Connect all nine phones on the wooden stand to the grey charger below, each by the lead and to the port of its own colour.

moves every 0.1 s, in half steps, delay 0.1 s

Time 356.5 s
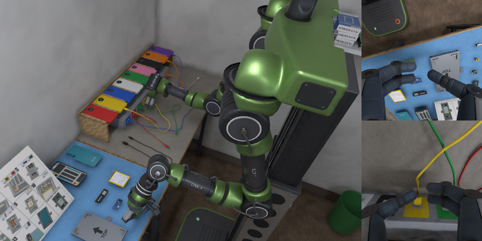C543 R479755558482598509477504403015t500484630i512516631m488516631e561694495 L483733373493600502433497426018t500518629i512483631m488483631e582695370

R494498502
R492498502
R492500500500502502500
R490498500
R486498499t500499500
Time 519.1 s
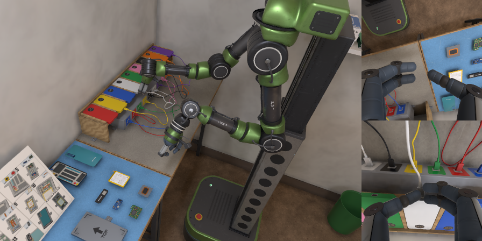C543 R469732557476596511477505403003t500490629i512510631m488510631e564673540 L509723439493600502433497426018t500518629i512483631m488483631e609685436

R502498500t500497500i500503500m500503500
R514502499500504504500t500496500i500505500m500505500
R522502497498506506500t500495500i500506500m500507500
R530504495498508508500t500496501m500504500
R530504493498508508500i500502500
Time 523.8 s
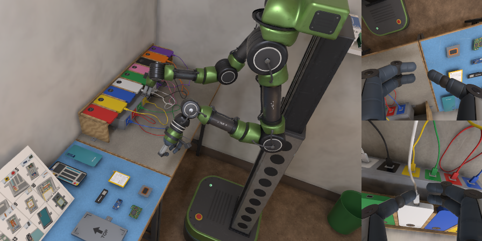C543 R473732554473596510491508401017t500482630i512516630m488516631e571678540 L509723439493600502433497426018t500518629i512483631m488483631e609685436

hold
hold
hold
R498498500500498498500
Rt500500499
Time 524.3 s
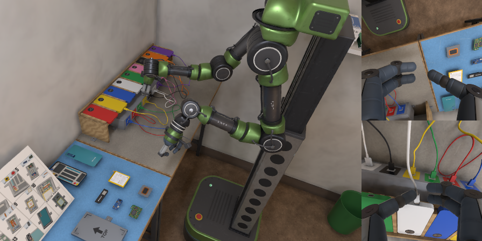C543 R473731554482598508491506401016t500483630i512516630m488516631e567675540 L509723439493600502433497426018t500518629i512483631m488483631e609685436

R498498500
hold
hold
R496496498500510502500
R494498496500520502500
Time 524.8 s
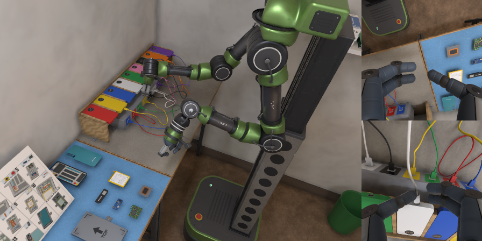C543 R473731554483598508492507401016t500483629i512516630m488516631e566675540 L509723439493600502433497426018t500518629i512483631m488483631e609685436

R492498494500526500500
R492498492500526500500
R492496494500520500500t500500501
hold
hold
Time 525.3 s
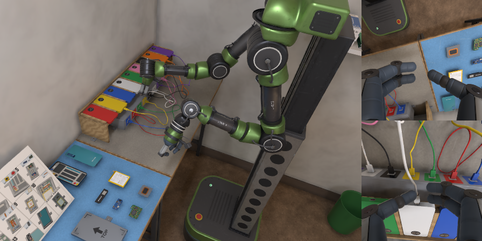C543 R472731553485598511476507403016t500483629i512516630m488516631e562671539 L509723439493600502433497426018t500518629i512483631m488483631e609685436

hold
hold
hold
hold
R494498500
R490498500
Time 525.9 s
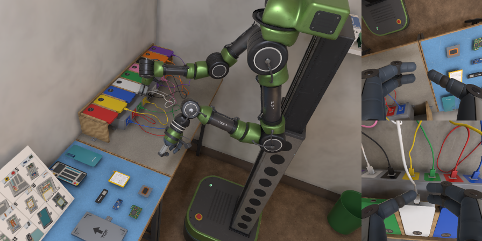C543 R472731553485598511474507404016t500483630i512516630m488516631e561671539 L509723439493600502433497426018t500518629i512483631m488483631e609685436

R488496500
R484496499
R482496499t500501500
R480496501
R478496501
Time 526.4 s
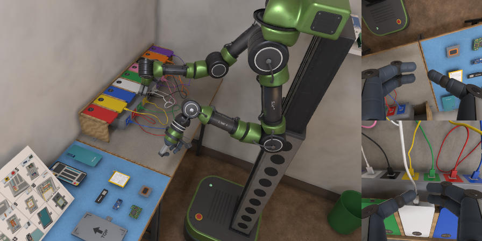C543 R472732553486598511474507404017t500482630i512516630m488516631e560670539 L510723439492600502433496426018t500518629i512483631m488483631e609685436

R476494501
hold
R482496501
Rt500502499
hold
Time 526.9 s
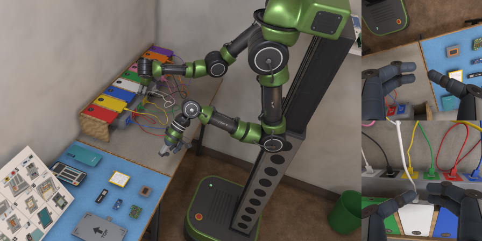C543 R470731553486598511474507404017t500482630i512516630m488516631e559669538 L510723439492600502433496426018t500518629i512483631m488483631e609685436

hold
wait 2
R496496504500496506500
R508494504498494510500t500499500i500504501m500504500
R516476503t500498500i500504501
R526458497t500497500i500503500
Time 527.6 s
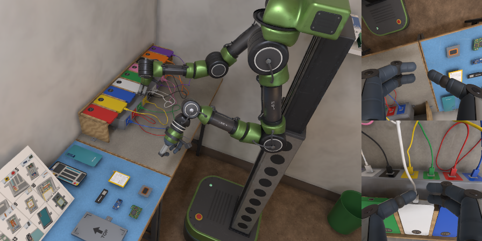C543 R471731553482598510475505403018t500482629i512518631m488518631e563672539 L509723439493600502433497426018t500518629i512483631m488483631e609685436

R557448484t500497500
R587448475
R617456483500496498500
R632462499500494496500m500499499 L506498504m500501500
R639468521500492494500t500504498i500497499m500496498 L513502529500508500500t500497499i500503499m500503499
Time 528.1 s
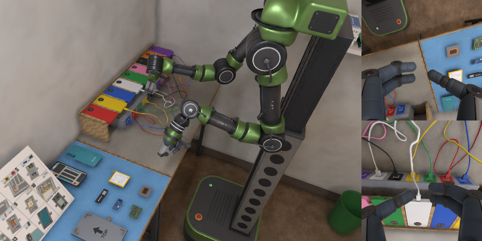C543 R485722550481598509477505403024t500479629i512520631m488520631e579682539 L509723439493600502433497426018t500518629i512483631m488483631e609685436

R639472537500492494500t500503500i500498500m500497500 L522506559500516500500t500498500i500502500m500502500
R638476549500490494500t500505497i500496498m500496498 L533510591500524500500t500496498i500504498m500504498
R636478557500490494500t500499501i500500501m500500501 L542512612500530500500t500501501i500500501m500501500
R634484563500492492500t500499501 L547514624500534500500t500500501
R631490569498492492500i500501501m500501501 L547514630500536500500t500501501i500499501m500499501
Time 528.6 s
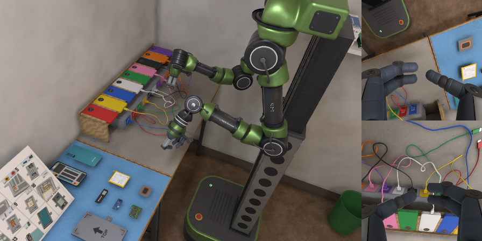C543 R513716558484598508484505402017t500482628i512517630m488516630e603689544 L514725454493600503424496436013t500516629i512485630m488486630e608684425

R627498573498492492500 L547516632502538500500
R623502577 L545516634502538500500
R621508581500494494500 L545516636502538498500
R619512585500494494500 L545518636502538498500
R617516587500494494500 L545518636502538498500
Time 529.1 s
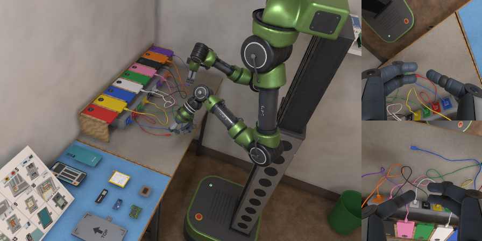C543 R538716574488599506489505401019t500481629i512518631m488517631e626690543 L523729481494600504409496458014t500516629i512485631m488485631e593686419

R615518590500496494500 L543520636502540500500
R613520592500496496500 L541520636502540500500
R610522594500496496500 L537522636502542500500
R606524596500496496500 L535522635502542498500
R602526598500496496500 L535524633500542498500
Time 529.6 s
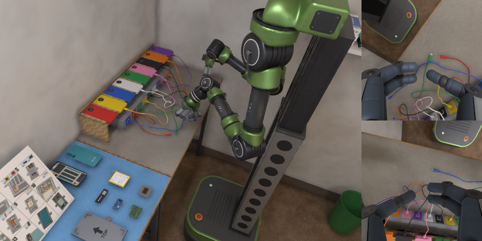C543 R561721593491599504493504400019t500481629i512518631m488517631e639687532 L531733509495600506401496485014t500516629i512485631m488485631e581690430

R600528602500496496500 L535526633500542498500
R596530604500496498500 L535526633502540500500
R590530604502496498500 L533528633502538500500
R582526599 L533530633502536500500
R567522585502496498500 L533532631502534500500
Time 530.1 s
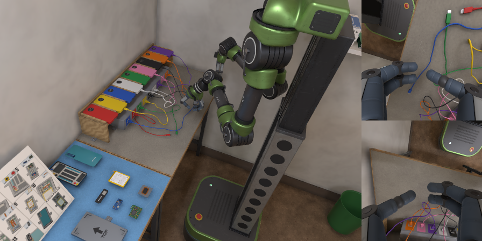C543 R581727614493600503496503400019t500481629i512518631m488517631e630687524 L538739537497600507401496514014t500516629i512485631m488485631e575690449

R551518566 L535536631502532500500
R533510539 L535540629502528498500
R517504519 L535546623502524498500
L532554611502520500500
L526562593502516500500
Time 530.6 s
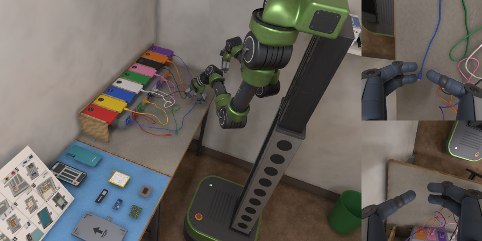C543 R589730625493600503497503400019t500481629i512518631m488517631e625688527 L545748564499600507406497534014t500516629i512485631m488485631e573686471

L520564565502512500500
L513558539
L505540516502504500500
hold
hold
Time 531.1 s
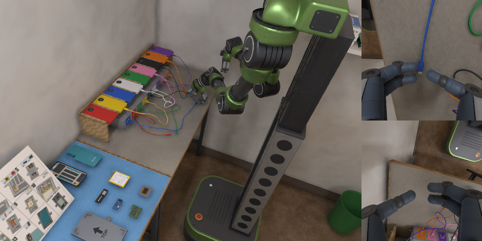C543 R589730625493600504497503400019t500481629i512518631m488517631e625688527 L548759576499600507409497540014t500516629i512485631m488485631e573682481

hold
hold
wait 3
R500498496
hold
hold
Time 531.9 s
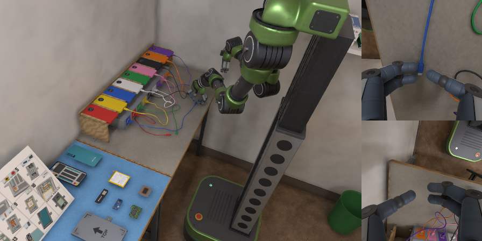C543 R589730625493600504497503400019t500481629i512518631m488517631e625688527 L548759576500600508409496540014t500516629i512485631m488485631e573682481

L502500498500502500500
L504502498500504500500
L506508498
L504514498500504500500
L502516498
L502516498
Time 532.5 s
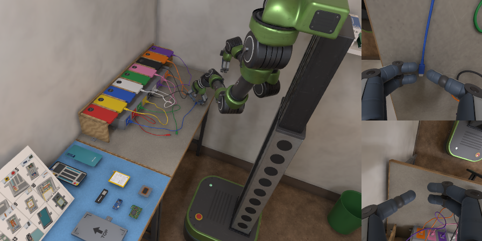C543 R589730625493600504497503400019t500481629i512518631m488517631e626688527 L549761576500600508410497543014t500516629i512485631m488485631e573681482

L500512498
hold
hold
Lt500496500i500504500m500504500
L502498498t500495500i500505500m500505500
